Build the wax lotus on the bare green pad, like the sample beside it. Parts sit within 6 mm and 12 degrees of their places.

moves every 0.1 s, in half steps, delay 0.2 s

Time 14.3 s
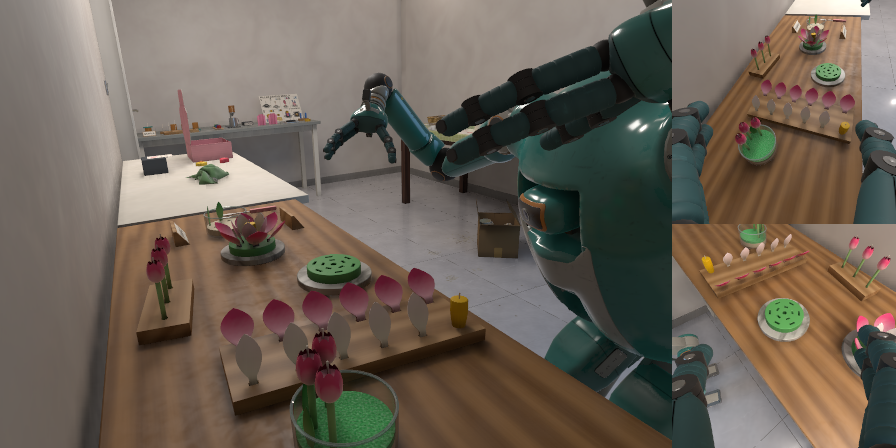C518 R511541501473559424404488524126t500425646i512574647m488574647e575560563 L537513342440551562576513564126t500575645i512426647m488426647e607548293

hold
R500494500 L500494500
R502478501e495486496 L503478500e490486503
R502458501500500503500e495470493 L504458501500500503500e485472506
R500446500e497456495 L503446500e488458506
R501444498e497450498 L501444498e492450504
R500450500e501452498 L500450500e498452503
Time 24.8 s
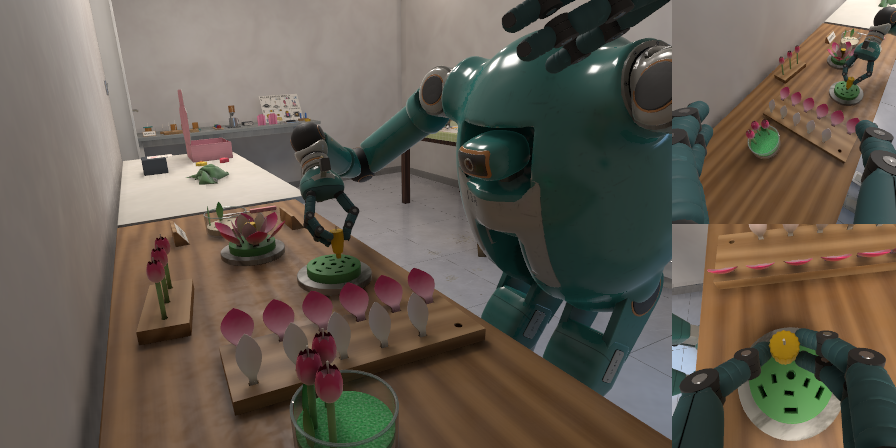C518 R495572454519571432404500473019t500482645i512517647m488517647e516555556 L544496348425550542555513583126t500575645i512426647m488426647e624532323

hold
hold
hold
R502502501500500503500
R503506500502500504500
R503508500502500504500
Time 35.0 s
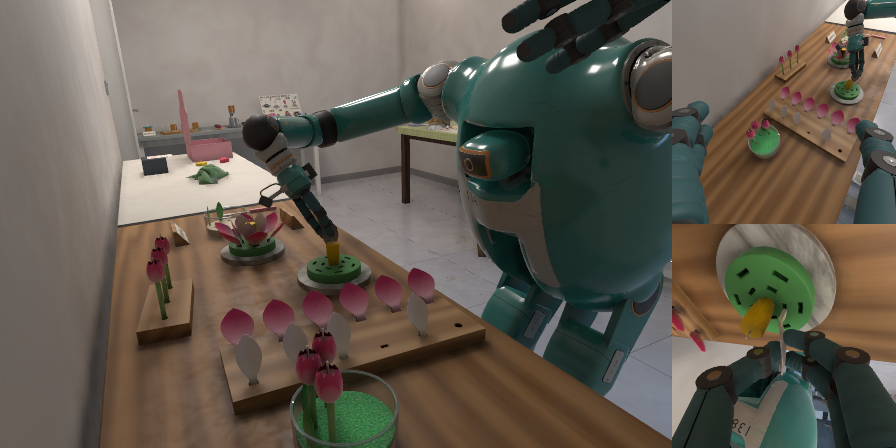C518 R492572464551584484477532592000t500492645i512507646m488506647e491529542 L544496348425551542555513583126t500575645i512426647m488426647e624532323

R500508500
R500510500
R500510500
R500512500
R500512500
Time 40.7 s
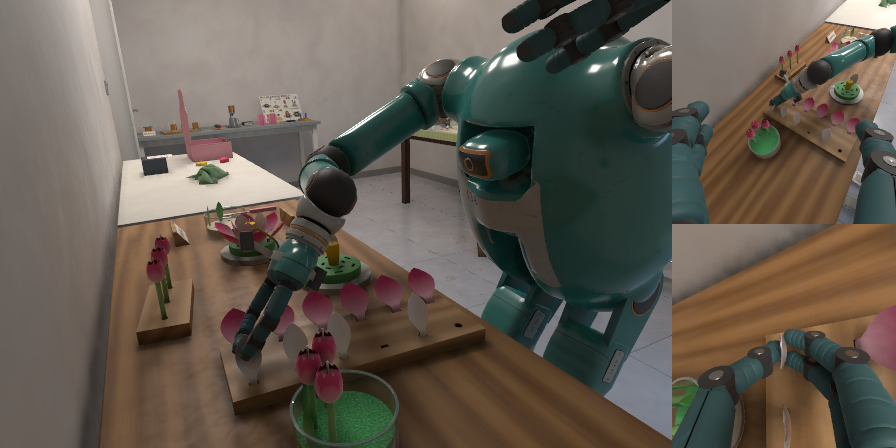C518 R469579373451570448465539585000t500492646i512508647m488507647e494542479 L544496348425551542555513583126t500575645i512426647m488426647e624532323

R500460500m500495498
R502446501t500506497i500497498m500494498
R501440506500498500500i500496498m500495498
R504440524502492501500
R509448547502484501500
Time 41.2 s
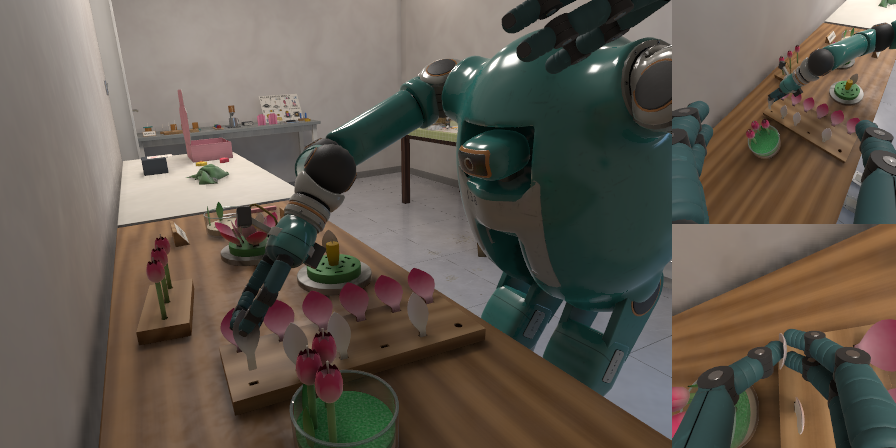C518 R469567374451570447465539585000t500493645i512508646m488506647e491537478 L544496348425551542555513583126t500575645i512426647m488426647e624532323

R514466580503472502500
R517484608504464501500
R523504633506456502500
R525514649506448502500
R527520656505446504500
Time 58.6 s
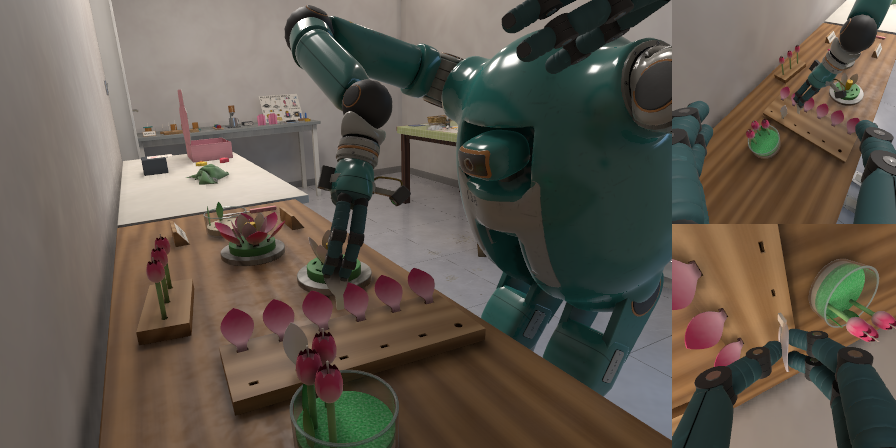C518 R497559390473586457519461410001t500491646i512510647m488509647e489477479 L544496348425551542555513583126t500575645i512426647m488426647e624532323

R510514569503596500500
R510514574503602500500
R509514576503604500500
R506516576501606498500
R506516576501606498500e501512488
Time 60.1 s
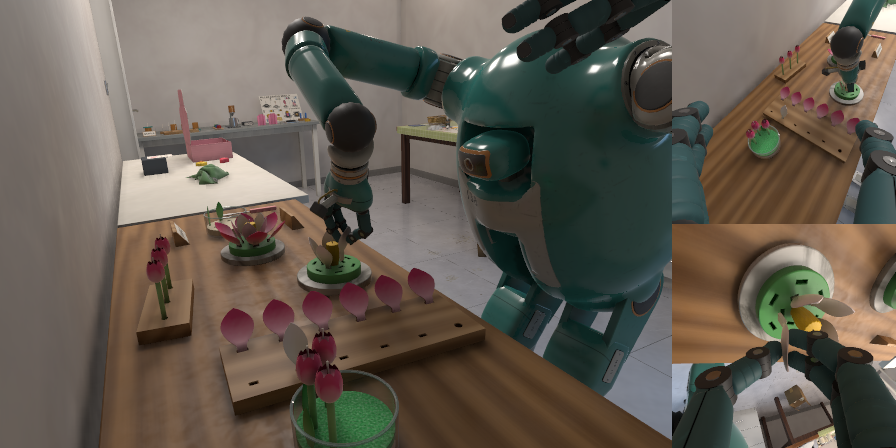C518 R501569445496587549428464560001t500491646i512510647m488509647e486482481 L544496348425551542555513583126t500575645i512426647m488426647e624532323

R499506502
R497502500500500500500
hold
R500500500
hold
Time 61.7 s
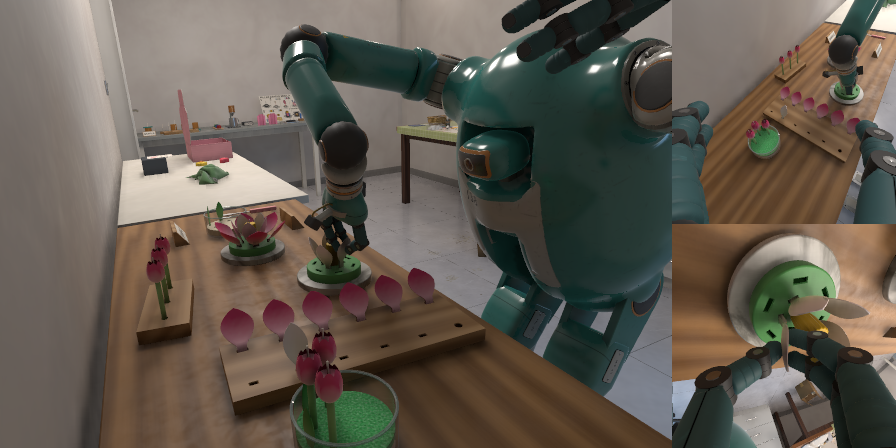C518 R500575447497587550431462561001t500491646i512510647m488509647e486486480 L544496348425551542555513583126t500575645i512426647m488426647e624532323

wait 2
Rt500503499i500497499m500497499
R501500498t500501500i500499500m500499500
Rt500498500i500502500m500502500
R501500498t500497500i500503500m500503500
R501500498t500496500i500504500m500504500
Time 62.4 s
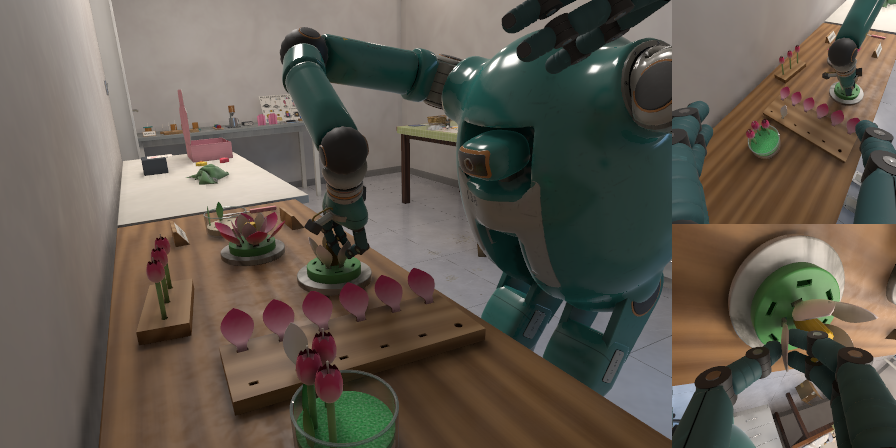C518 R501576447497587550431462561002t500490646i512510647m488509648e486486480 L544496348425551542555513583126t500575645i512426647m488426647e624532323

R501496496t500495500i500505500m500505500
R499490494i500502500
R501484493m500502499
R500476487
R500470480500500503500
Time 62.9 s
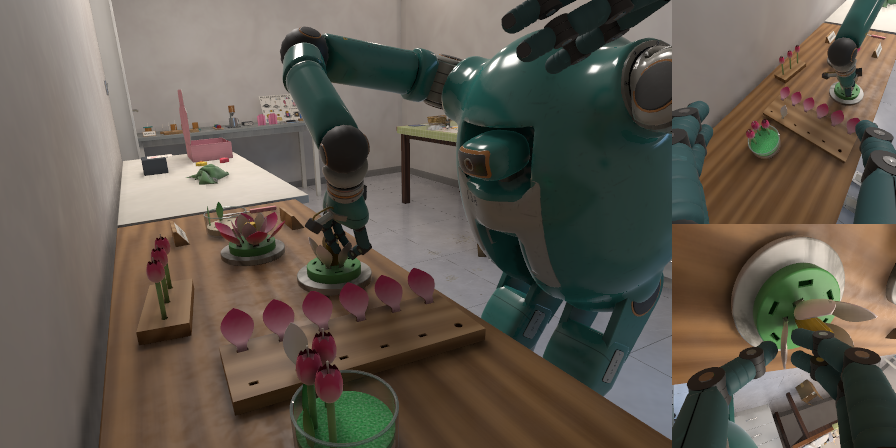C518 R501575446497587550431462561013t500485646i512515647m488515647e486485479 L544496348425551542555513583126t500575645i512426647m488426647e624532323

R498470468500500513500
R494476452500502526500
R491488434494504546500
R487500416483506563500
R485506402464506571500
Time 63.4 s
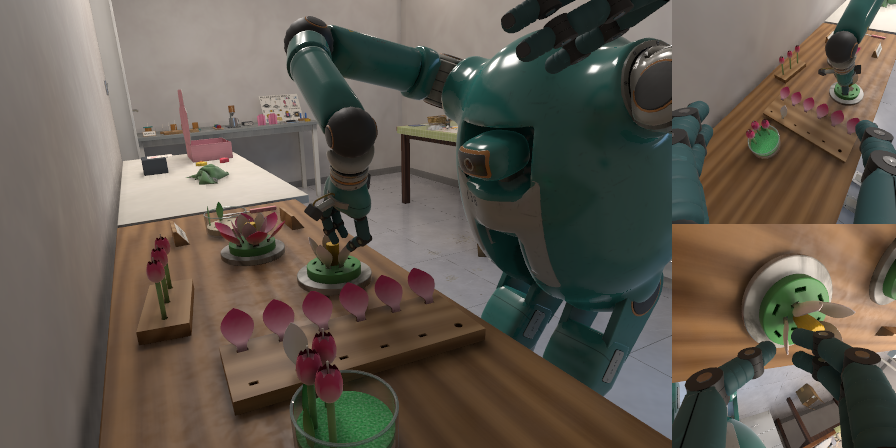C518 R500568439489586550435456562014t500484646i512515647m488515647e490482474 L544496348425551542555513583126t500575645i512426647m488426647e624532323

R483508395443504572500
R479508394419502558500
R476506395402500540500
R472508397396498512500
R471512401399492492500
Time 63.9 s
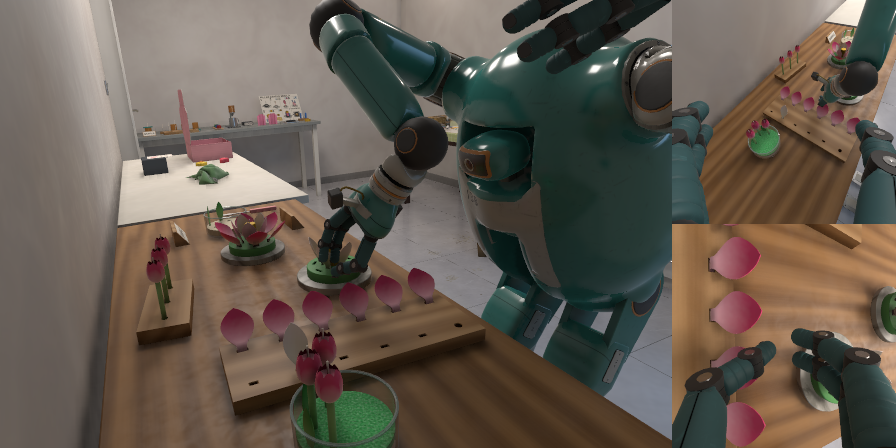C518 R494569409438578508468465588014t500484646i512515647m488515647e502477457 L544496348425551542555513583126t500575645i512426647m488426647e624532323

R472512419419492480500e442544564
R476512440441492474500e451546558
R483508464466494481500
R488508483485496490500
hold
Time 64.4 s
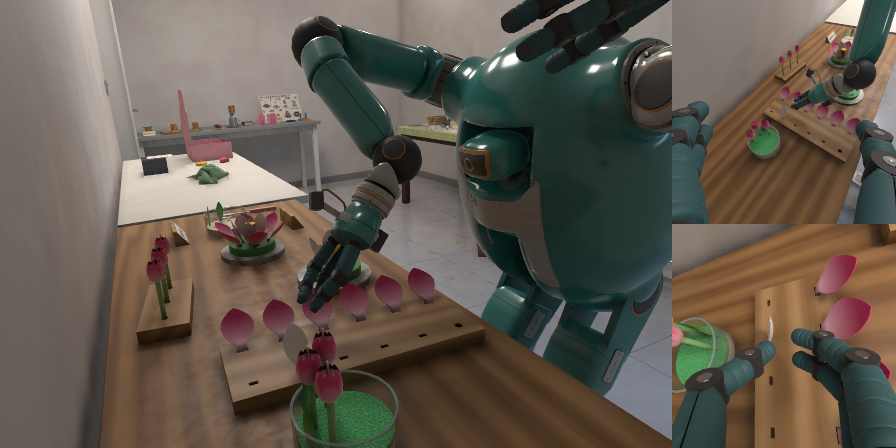C518 R489571387447571454465532588014t500484646i512515647m488515647e492485467 L544496348425551542555513583126t500575645i512426647m488426647e624532323

R497502500498500499500
hold
hold
R495510493499498502500
R488520486
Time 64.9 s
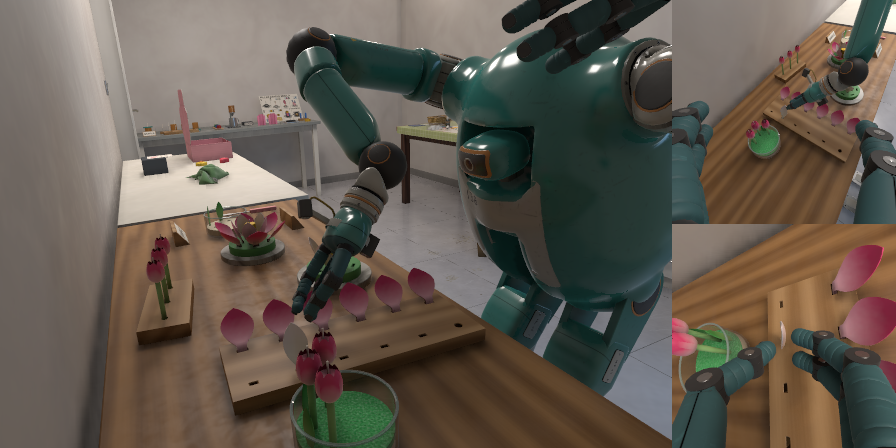C518 R488572385451570448465539585014t500484646i512515647m488515647e490488470 L544496348425551542555513583126t500575645i512426647m488426647e624532323

R484526482
R482526481
R484524485
R489516489
R492508494
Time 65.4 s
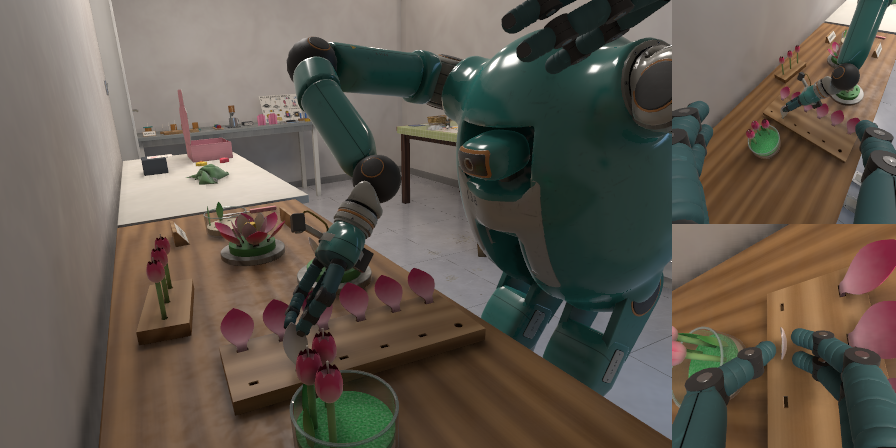C518 R485577381451569447465539585014t500484646i512515647m488515647e490492468 L544496348425551542555513583126t500575645i512426647m488426647e624532323

hold
hold
hold
Rt500506499i500494499m500495500
hold
Rt500506500i500494500m500495500
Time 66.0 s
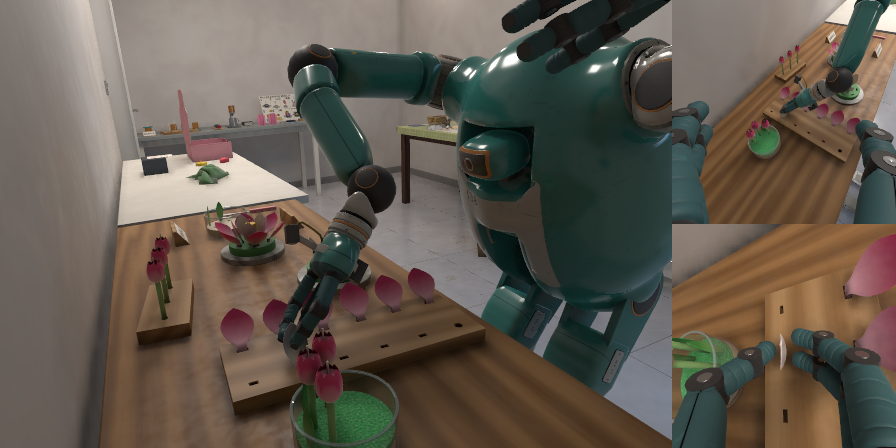C518 R483579379451569447464539585013t500484646i512514647m488515647e490495467 L544496348425551542555513583126t500575645i512426647m488426647e624532323

Rt500504500i500495500m500495500
Rt500504500i500495500m500495500
Rt500504500i500496500m500495500
R500496500t500502499i500498499m500499499
R500490500t500505497i500496498m500497498
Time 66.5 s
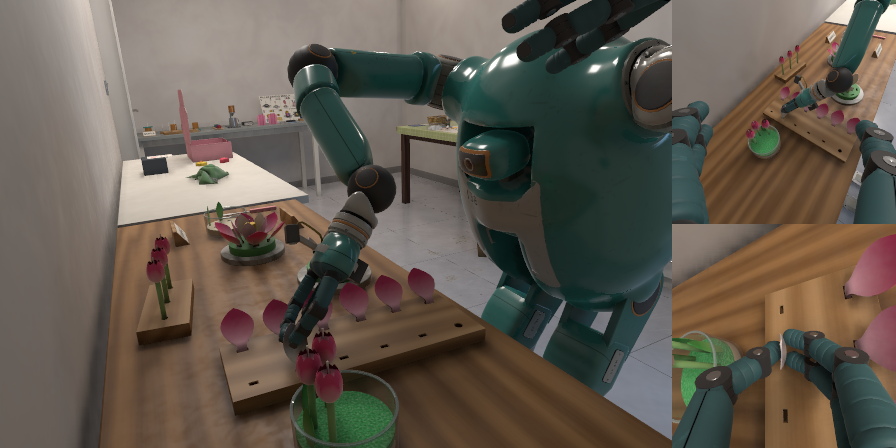C518 R483579379451569447464539585000t500491646i512507647m488507647e490495467 L544496348425551542555513583126t500575645i512426647m488426647e624532323

R500482500e502482501
R499474502t500506497i500495498m500496498e502476504
R501470506t500506498e501470508
R504466511500504500500
R511470524502514501500m500496499
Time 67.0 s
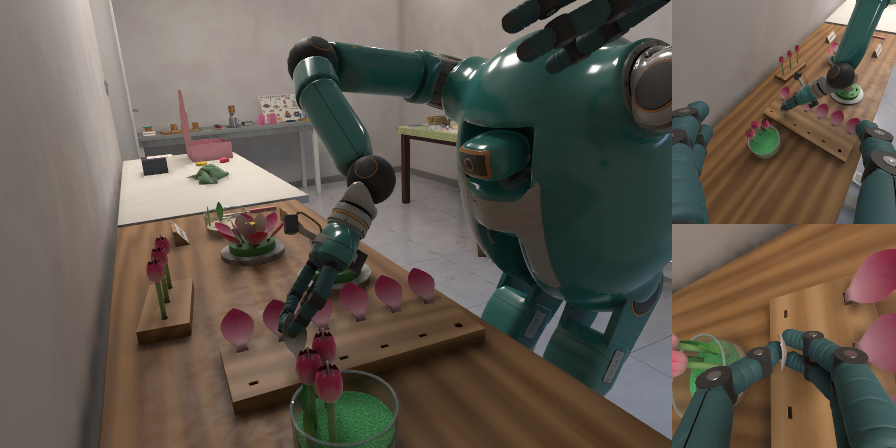C518 R483575380451569447464539585000t500492645i512506647m488507646e490492468 L544496348425550542555513583126t500575645i512426647m488426647e624532323

R517468544502526501500
R524470570504540501500
R534470596506554499500e512468494
R541470613507564498500e516468490
R546468626508572499500e516476487
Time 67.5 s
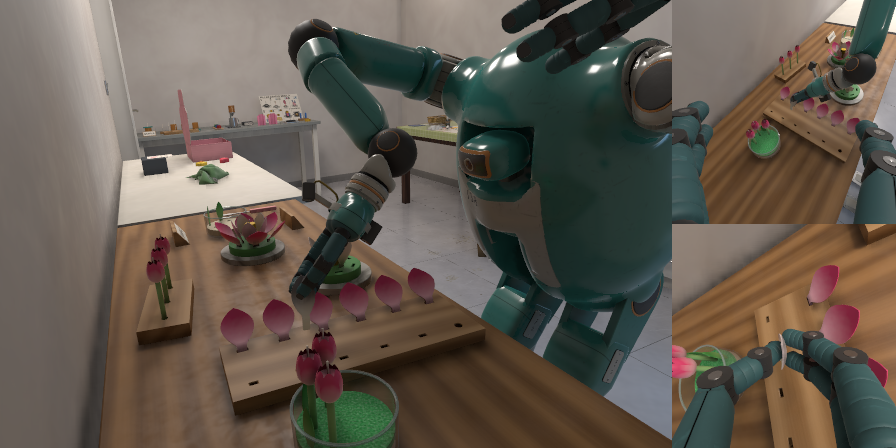C518 R488566395438570465490538592000t500493645i512506647m488507647e492482469 L544496348425551542555513583126t500575645i512426647m488426647e624532323

R547466634508578499500e511480493
R546464636508578496500e505482504
R543464633507578495500e510462510
R543468633507578495500e514446514
R538470624505572497500e516442525 Le500496500
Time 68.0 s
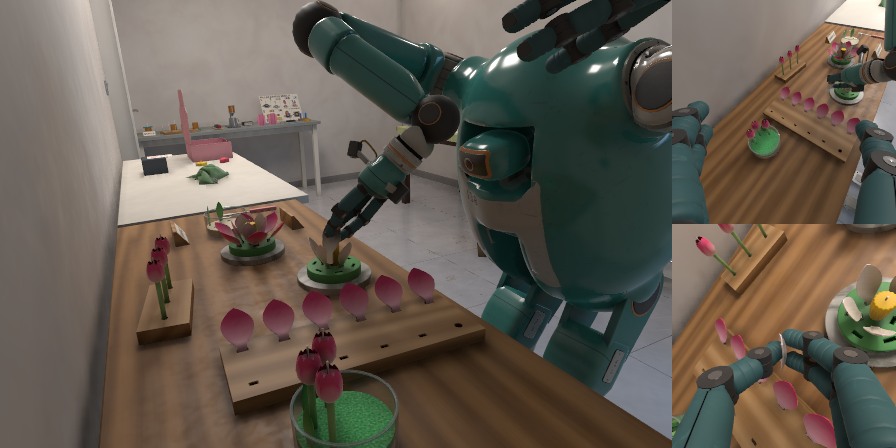C518 R499557431433573514552532579000t500493645i512506647m488507647e494475469 L544496348425551542555513583126t500575645i512426647m488426647e624532323

R533484607504562495500e498470534
R523502581504550495500e488492531
R511522554502536497500
R501542531502522497500
R493552509501510498500
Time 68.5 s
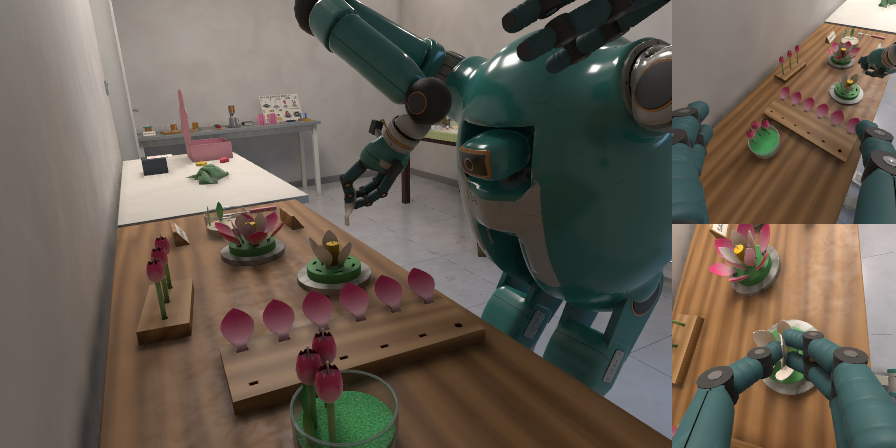C518 R506555458451574546585529544000t500493645i512506647m488507647e494468476 L544496348425551542555513583126t500575645i512426647m488426647e624532323

R490556500
R489554494
R491546495
R492532497
R497518498
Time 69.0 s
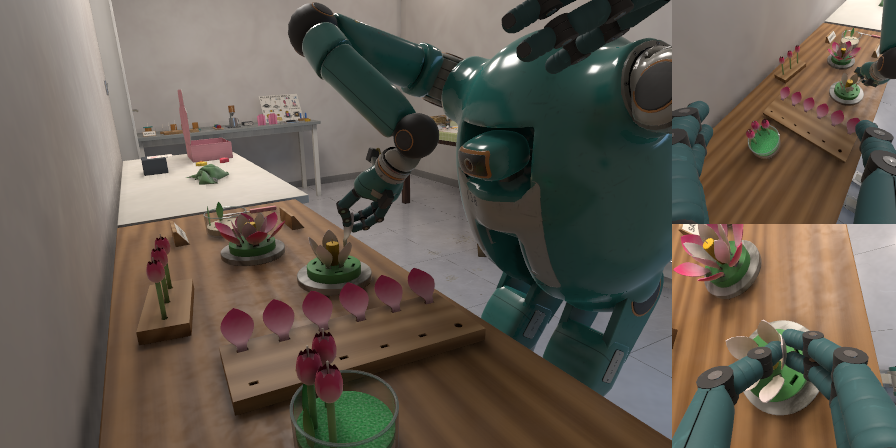C518 R504568458454574549587528541000t500493645i512506647m488507647e491479473 L544496348425551542555513583126t500575645i512426647m488426647e624532323

R498508499
hold
R500500500
hold
R500502500499500502500
R498504499496502502500
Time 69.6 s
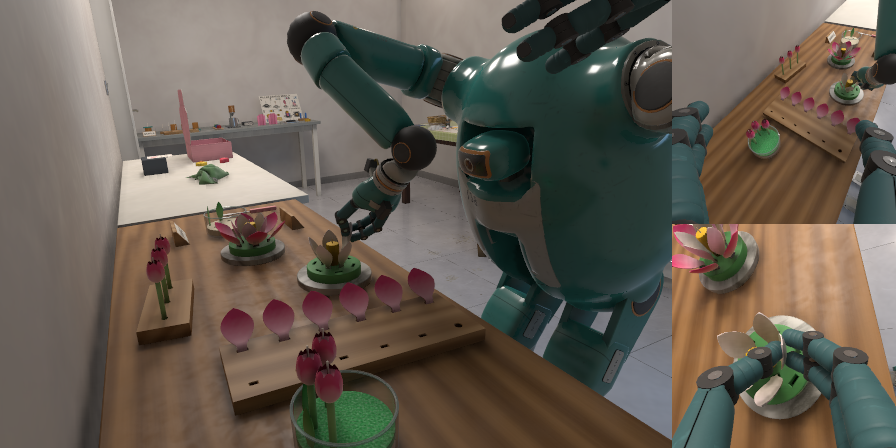C518 R503571458453574549587528541000t500493645i512506647m488507647e491481472 L544496348425551542555513583126t500575645i512426647m488426647e624532323

R498506499
R498506499499502502500
R498506499
R500508500
R500510500
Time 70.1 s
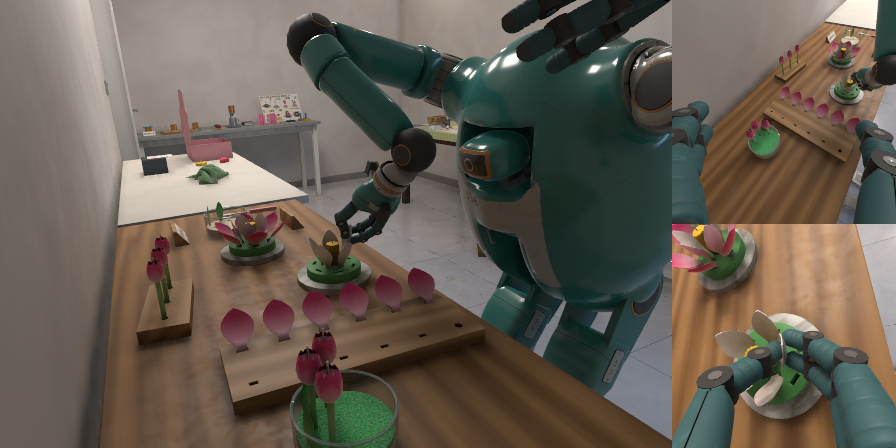C518 R503572458453574548587530539000t500493645i512506647m488507647e490481472 L544496348425551542555513583126t500575645i512426647m488426647e624532323

R500512500
R500514500
R500514500
R500508497
R500504497
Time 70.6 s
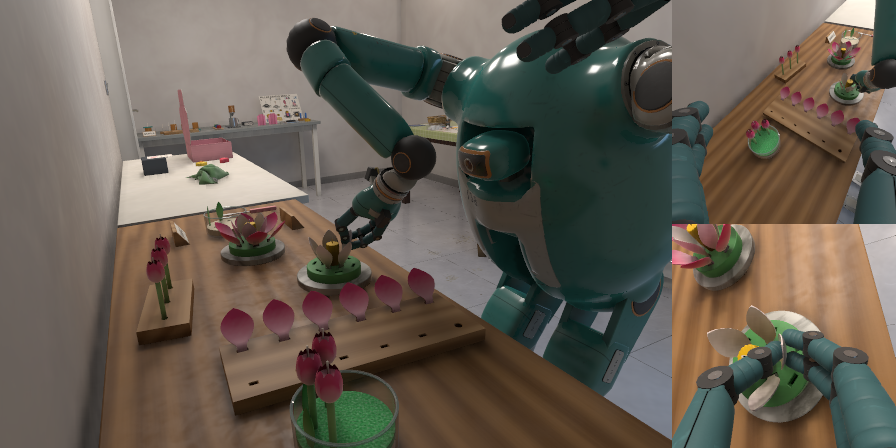C518 R503575458453574548587530539000t500493645i512506647m488507647e490484471 L544496348425551542555513583126t500575645i512426647m488426647e624532323

R500500500
hold
hold
Rt500503499i500497499m500498499
R502500501t500501500i500499500m500499500
Rt500498500i500502500m500502500
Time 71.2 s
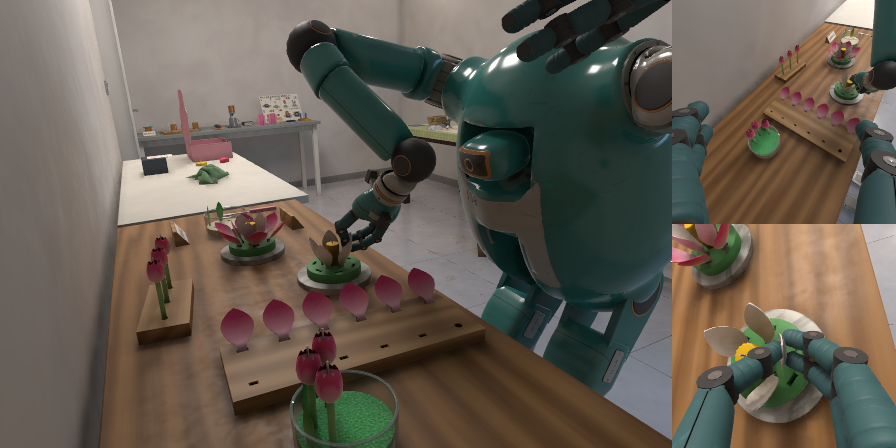C518 R503576458453574548587530539000t500493645i512506647m488507647e490484471 L544496348425551542555513583126t500575645i512426647m488426647e624532323

R504500501t500497500i500503500m500503500
Rt500496500i500504500m500504500
R501498498t500493500i500508500m500507500
R504492495
R507484491i500504500
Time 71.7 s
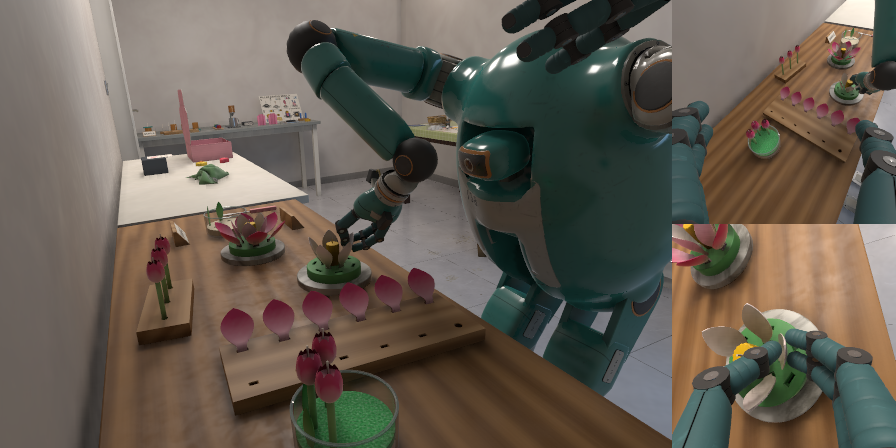C518 R503576458453574548587530539007t500487646i512511647m488512647e490484471 L544496348425551542555513583126t500575645i512426647m488426647e624532323

R512478484
R515472478497504498500
R515472471491514488500
R515476468483526476500
R512486461473544461500
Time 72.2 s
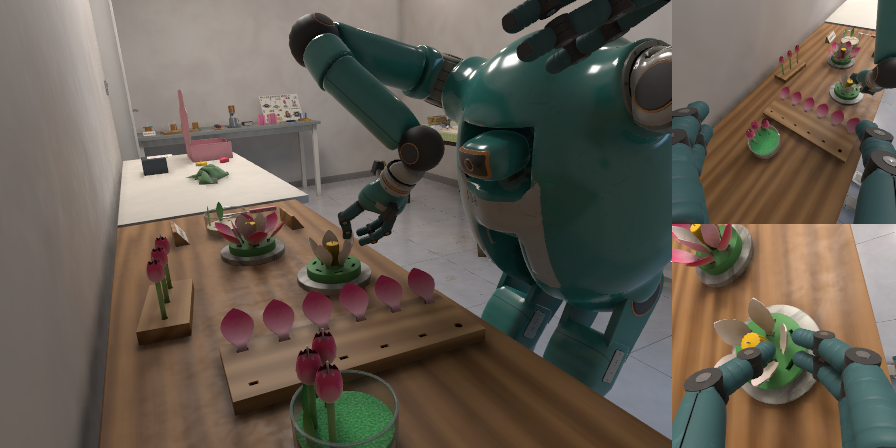C518 R507570453458577548590528534015t500484646i512515647m488515647e491481471 L544496348425551542555513583126t500575645i512426647m488426647e624532323

R509494456468558447500
R507498452468570437500e463538593
R508500451470576431500
R510502449478578427500
R511508450485576422500
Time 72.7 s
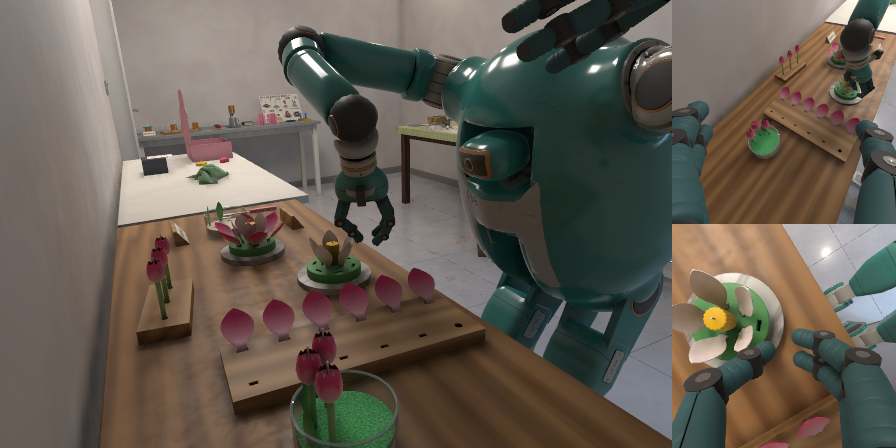C518 R511568442515593534598489485015t500484646i512515647m488516647e484485487 L544496348425551542555513583126t500575645i512426647m488426647e624532323

R516514451493570421500
R520522455498560425500
R524530463499544440500
R521534473499530459500
R517530485500516477500
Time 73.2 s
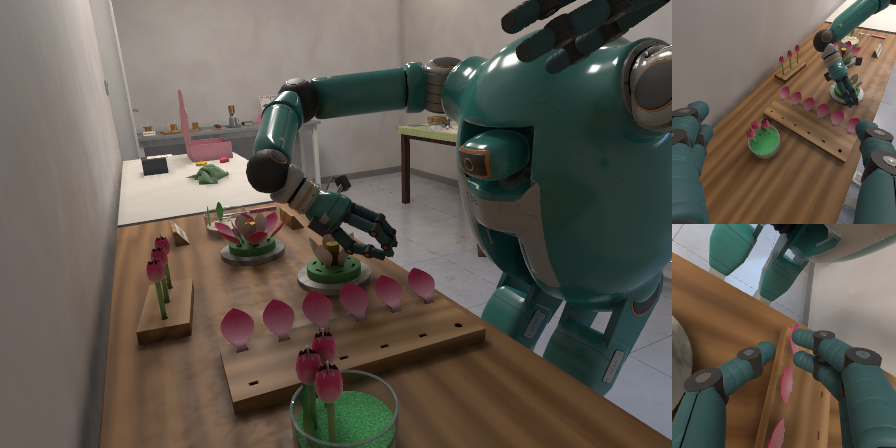C518 R518573428583555493539433437015t500484646i512515647m488516647e480514502 L544496348425551542555513583126t500575645i512426647m488426647e624532323

R512522494
R507510498
hold
R502502501
hold
